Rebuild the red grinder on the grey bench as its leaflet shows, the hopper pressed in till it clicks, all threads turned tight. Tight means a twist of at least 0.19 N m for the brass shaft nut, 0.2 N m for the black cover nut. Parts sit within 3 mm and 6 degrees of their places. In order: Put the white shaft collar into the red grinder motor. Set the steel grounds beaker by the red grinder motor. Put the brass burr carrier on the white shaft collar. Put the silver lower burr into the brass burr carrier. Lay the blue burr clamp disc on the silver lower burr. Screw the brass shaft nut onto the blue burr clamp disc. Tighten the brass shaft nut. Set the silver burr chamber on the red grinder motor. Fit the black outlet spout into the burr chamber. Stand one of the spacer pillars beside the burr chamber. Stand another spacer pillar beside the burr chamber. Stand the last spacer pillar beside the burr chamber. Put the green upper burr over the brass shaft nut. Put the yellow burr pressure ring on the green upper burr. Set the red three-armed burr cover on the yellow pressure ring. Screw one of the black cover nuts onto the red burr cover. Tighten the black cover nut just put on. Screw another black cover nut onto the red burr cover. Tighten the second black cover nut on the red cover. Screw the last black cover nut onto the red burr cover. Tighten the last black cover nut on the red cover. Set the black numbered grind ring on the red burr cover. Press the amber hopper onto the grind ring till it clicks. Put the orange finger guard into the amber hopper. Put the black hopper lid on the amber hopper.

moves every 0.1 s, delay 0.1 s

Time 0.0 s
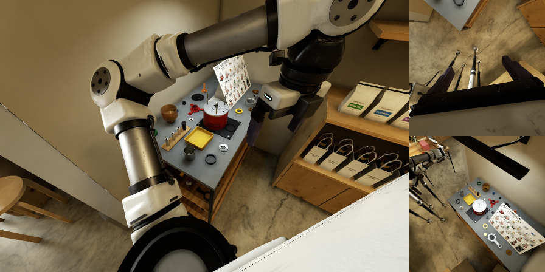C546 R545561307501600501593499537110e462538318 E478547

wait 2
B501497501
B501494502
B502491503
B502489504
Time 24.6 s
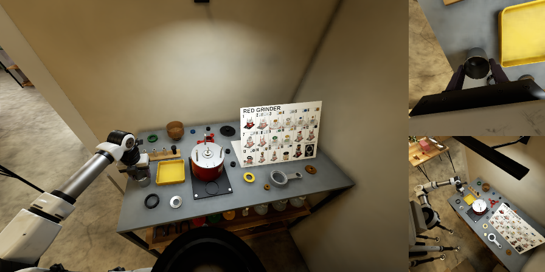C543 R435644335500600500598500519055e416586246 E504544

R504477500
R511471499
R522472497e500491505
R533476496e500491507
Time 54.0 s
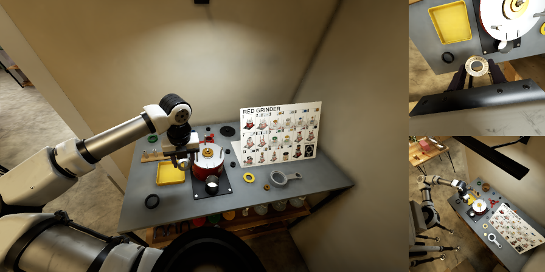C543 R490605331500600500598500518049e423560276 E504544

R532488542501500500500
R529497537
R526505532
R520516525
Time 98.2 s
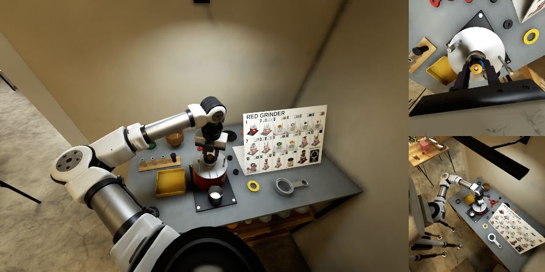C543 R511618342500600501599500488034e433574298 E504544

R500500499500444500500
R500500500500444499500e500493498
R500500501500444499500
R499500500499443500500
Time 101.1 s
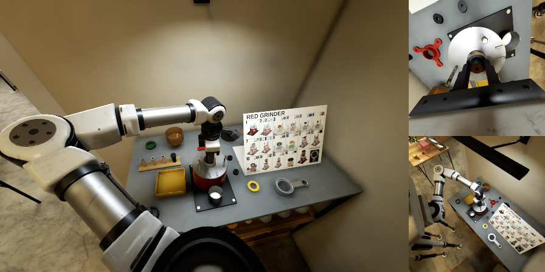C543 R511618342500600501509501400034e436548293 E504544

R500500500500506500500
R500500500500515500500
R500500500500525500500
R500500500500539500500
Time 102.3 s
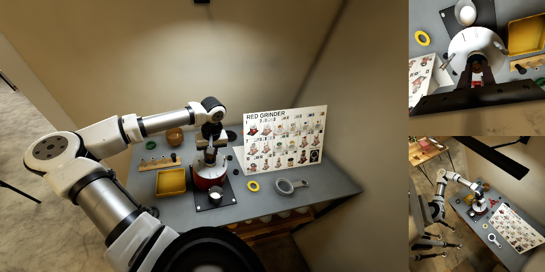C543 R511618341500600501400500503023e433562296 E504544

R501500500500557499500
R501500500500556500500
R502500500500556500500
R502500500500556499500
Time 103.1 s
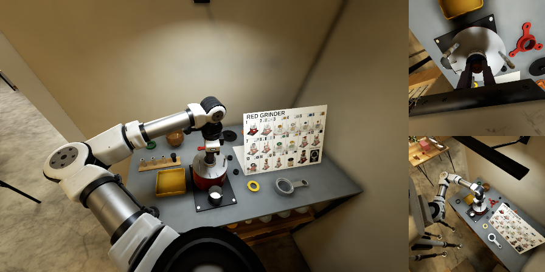C543 R511618342500600501510499599023e433571298 E504544

R502500500500556499500
R502500500500556500500e500502501
R502500500500556500500e500495500
R502501500500556500500
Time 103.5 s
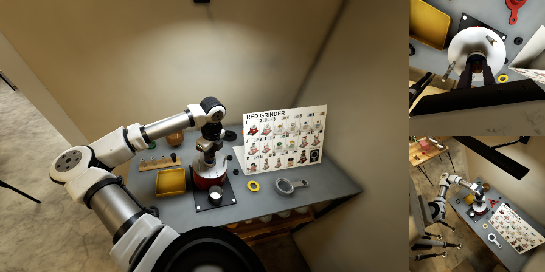C543 R511618342500600501580499560023e433573298 E504544

R502501500500557499500
R502501499500557499500
R502501499500556500500
R502501499500556500500
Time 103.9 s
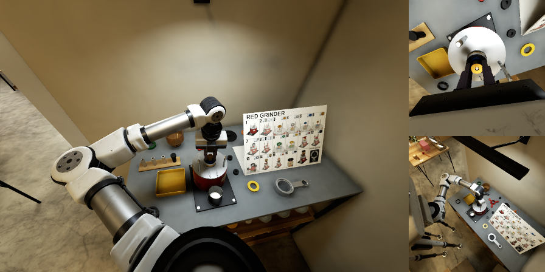C543 R511618342500600501598500482023e433575298 E504544

R502501500500553500500
R502500500500534500500
hold
R501500500500502499500
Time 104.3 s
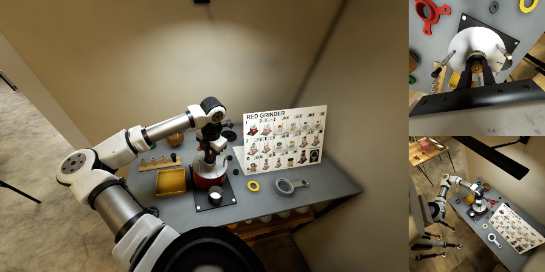C543 R511618342500600501571501430023e433577299 E504544

hold
hold
R502500500500499500511
hold
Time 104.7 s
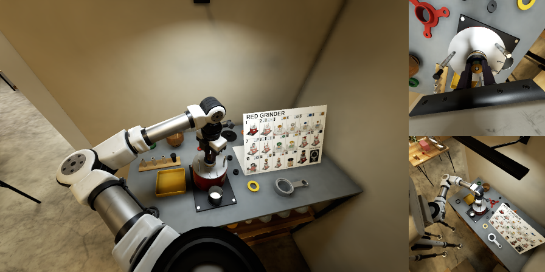C543 R511618342500600501571501429023e433577299 E504544

R501500500500497500500
R500500500500494500500
R500501500500485499500
R500501500500475499500
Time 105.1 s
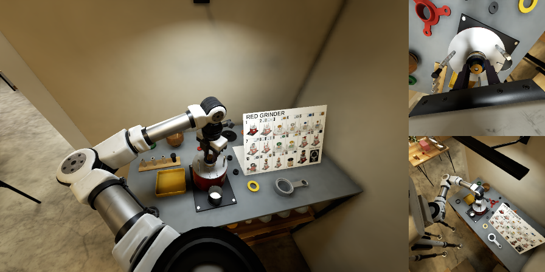C543 R511618342500600501575501434034e433577299 E504544

R500500500500462500500
R500500500500452500500
R500500500500448500500
R500500500499447500500
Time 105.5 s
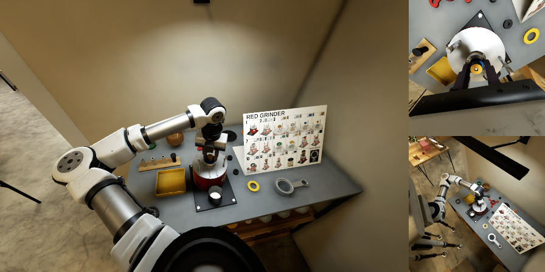C543 R511619342501600501599500487034e433575298 E504544

R500500500499447500500
R499500500500447500500
R499500500500446500500
R500499500500446500500
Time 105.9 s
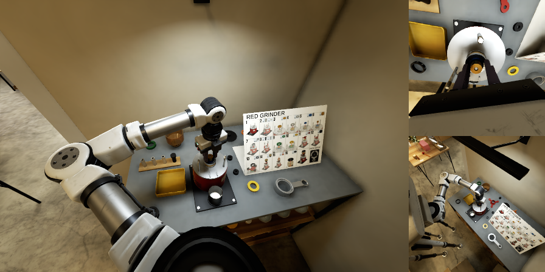C543 R511619342500600501574499568034e433569297 E504544

R500499500500447500500e499494498
R500500500500447500500
R500500500500447500500
R500500500500447500500
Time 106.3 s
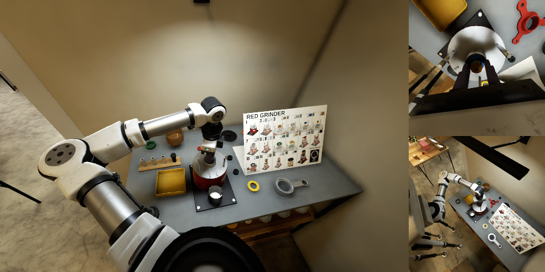C543 R511618342500600501505499600034e433565297 E504544

R500500500500447499500
R499500500500447500500
R500500500500446500500
R500500500500446500500
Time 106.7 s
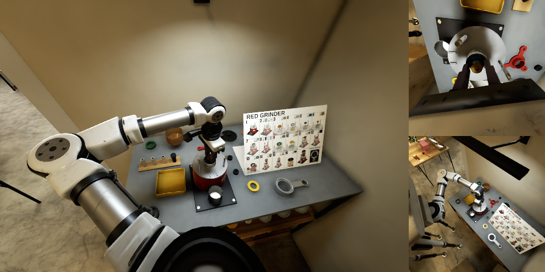C543 R511618342500600501433500574034e433560296 E504544

R500500500500447500500
R500500500500447500500
R500500500500447500500e501488497
R500500500500447500500
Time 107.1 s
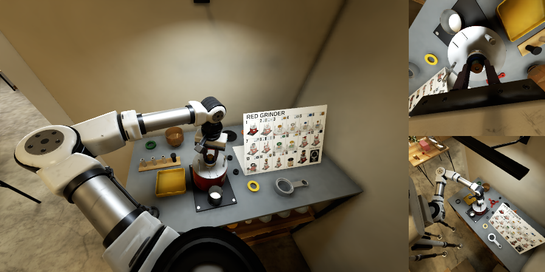C543 R511619342500600501401500515034e434555295 E504544

R500500500500447500500
R500500500500447500500
R500500500500447500500e499500499
R500499500500447500500e498505500
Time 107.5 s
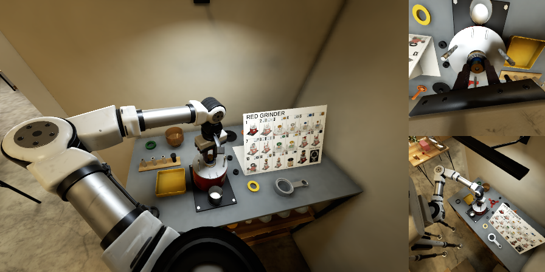C543 R511619342500600501425501434034e435550294 E504544

R500500500500446500500
R499500500500450500500
R500500500500468500500
R500500500
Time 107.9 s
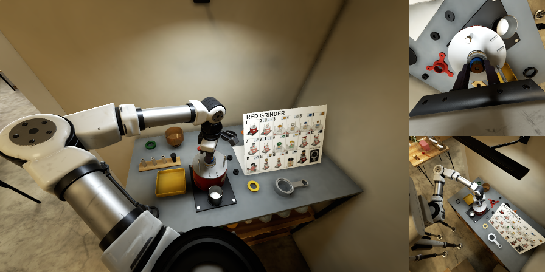C543 R511618342500600501481501402034e436546293 E504544

hold
hold
R500500500500501500466
hold
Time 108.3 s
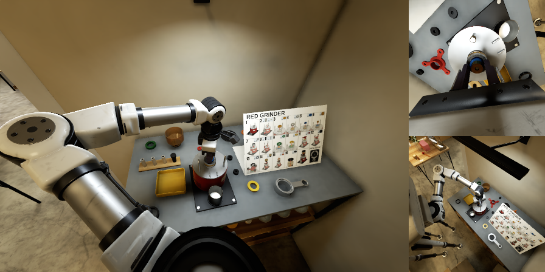C543 R511618342500600501482501402034e436546293 E504544

R500500500500502500500
R500500500500506500500
R500500500500515500500
R500500500500525500500
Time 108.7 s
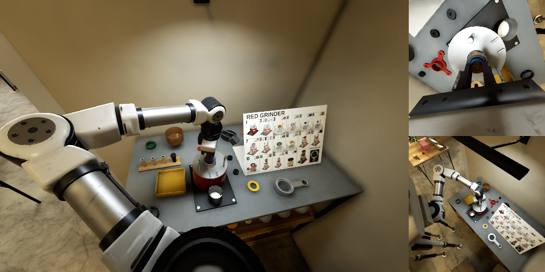C543 R511619342500600501472501404023e436547293 E504544

R500500500500539500500
R500500500500551500500e495519504
R500500500500556500500
R501500500500557500500
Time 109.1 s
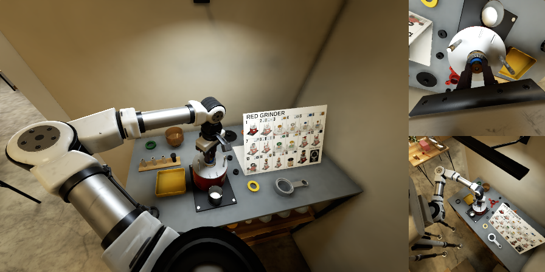C543 R511619342500600501418501443023e434554294 E504544

R501500500500557500500
R501500500500557500500
R501500500500557500500
R501500500500557500500
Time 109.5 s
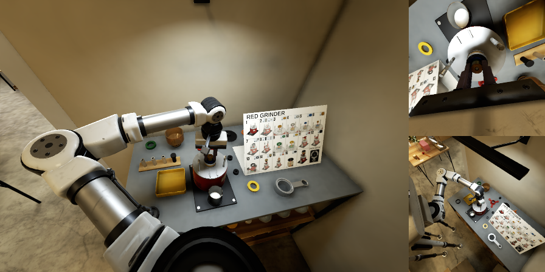C543 R511619342500600501401500512023e433558295 E504544

R501500500500557500500
R501500500500557499500
R501500500500558499500e498516502
R501500500500558500500
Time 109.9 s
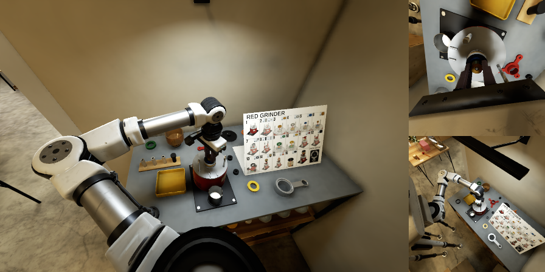C543 R511619342500600501442500581023e433564296 E504544

R501500500500557500500
R501500500500556499500
R501500500500548499500
R501500500500538500500
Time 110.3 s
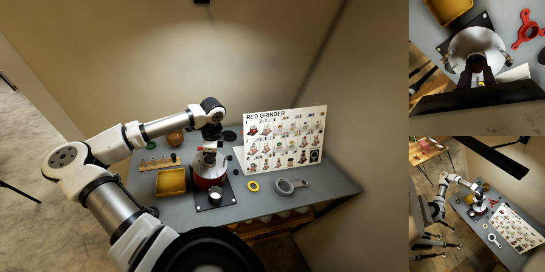C543 R511619342500600501520499598023e433569297 E504544

R501500500500530500500
R501500500500524500500
R501500500500516500500
R501500500500509500500
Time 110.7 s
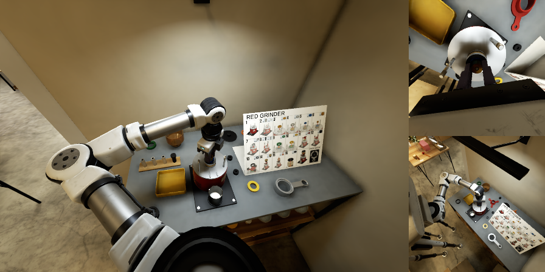C543 R511619342500600501557499582023e433572298 E504544

R501500500500506500500
R501500500500505500500
R501500500500506500500
R501500500500506500500
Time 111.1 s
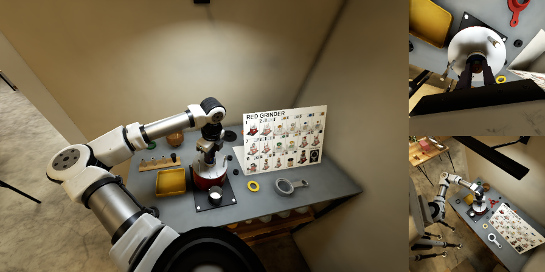C543 R511619342500600501562499578023e433572298 E504544

R501500500500505500500
R501500500500504500500
R501500500500504500500
R501500500500504500500
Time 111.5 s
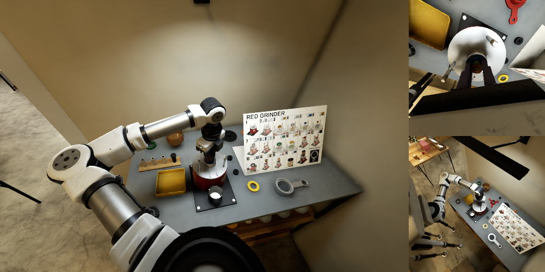C543 R511619342500600501567499574023e433572298 E504544

R501500500500504500500
R501500500500504499500
R501500500500504500500
R501500500500504500500
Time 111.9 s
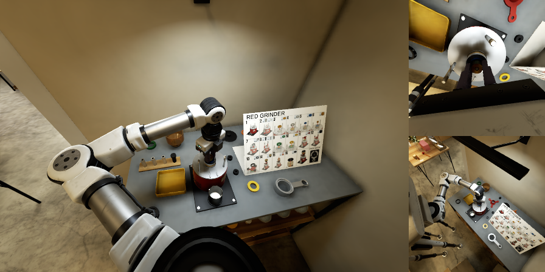C543 R511619342500600501571499571023e433572298 E504544

R501500500500503500500
R501500500500503500500
R501500500500504500500
hold
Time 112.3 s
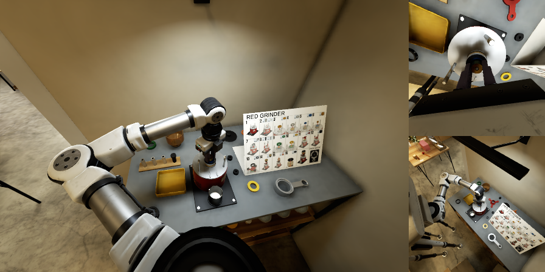C543 R511619342500600501573499568024e433572298 E504544

hold
R501500500500502499513
hold
R501500500500501500500
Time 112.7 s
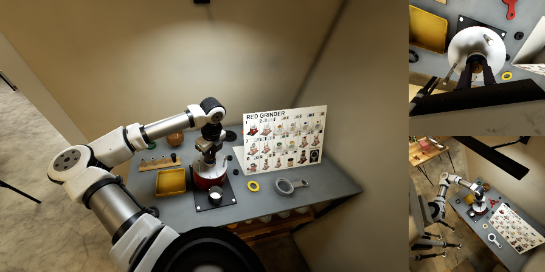C543 R511619342501600501574499567029e433573298 E504544

hold
R500499500
R500495500e501501501
R500489500
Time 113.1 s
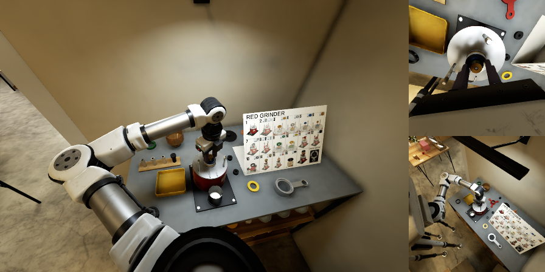C543 R511618342500600501575499567036e433572298 E504544

R500487500
R500487500
R500492500
hold
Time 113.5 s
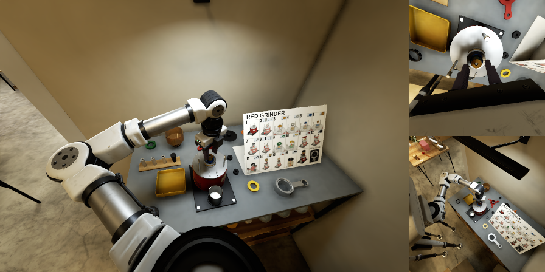C543 R511613342500600501575499567036e433570298 E504544

R500500500
hold
R500499500500500500540
R501494500500501500540e500487498
R504487499500503500540e502476498
R516479497500511500540e509476507
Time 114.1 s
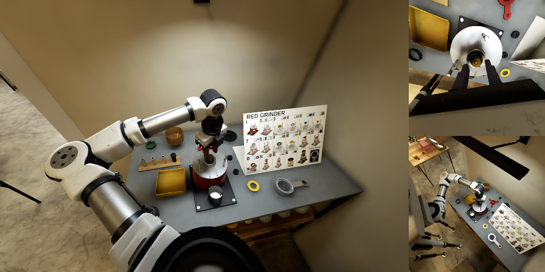C543 R512611341500600501575499566039e434565298 E504544

R529475495500521500540
R542482492500531500530
R549491490500537500500
R553498490500540500500
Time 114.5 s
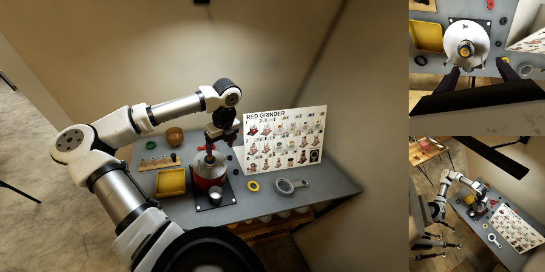C543 R525603339500600501593499536091e444561309 E504544

R555503490500540500500
R556506489499541500500
R556506488499542500500
R556505489500542499500
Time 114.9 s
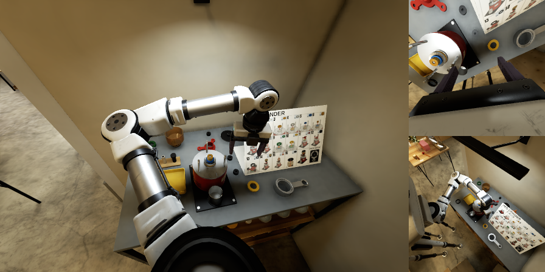C543 R549604334500600500597500477091e464563324 E504544

R557506489500542499500
R557509489500543499500
R556514489500542500500
R550525490500537500500
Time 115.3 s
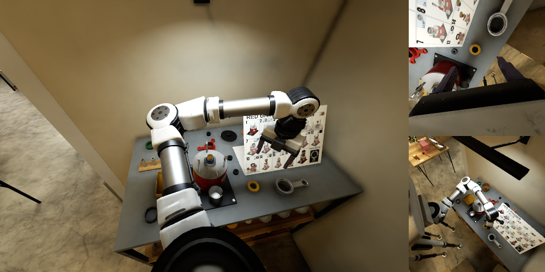C543 R570607330500600500571500429091e481565332 E504544

R542535492500531499500
R530541494501523499500
R520542496501516499500
R512543498500510499500
